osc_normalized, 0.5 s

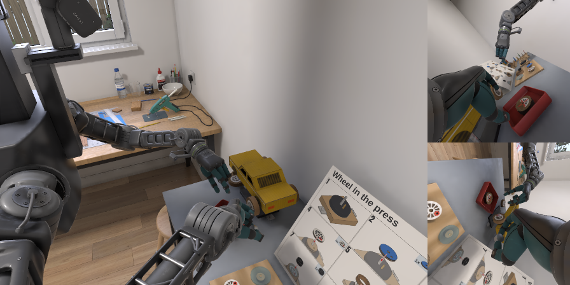R 486 -301 155, 77 -11 -62, 1 99 -17, 5, tips 18 32 106, 19 60 108, 6 45 63, -10 43 56. L 485 -67 95, 22 -53 -81, -15 81 -57, 41, tips 15 -8 124, 15 -85 125, 6 -44 74, -10 -40 66. Camera 247 -713 692, 28 81 -52, 93 -35 -5

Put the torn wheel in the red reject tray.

[0.000, 0.000, 0.000, 0.000, 0.000, 0.000, 1.00, 0.000, 0.000, 0.000, 0.000, 0.000, 0.000, 0.000, 0.000, 0.000, 0.000, 0.000, 0.000, -0.039, 0.389, -0.022, -0.430, 0.114, 0.336, 0.16, 0.000, 0.000, 0.000, 0.000, 0.000, 0.000, 0.000, 0.000, 0.000, 0.000, 0.000, 0.000]
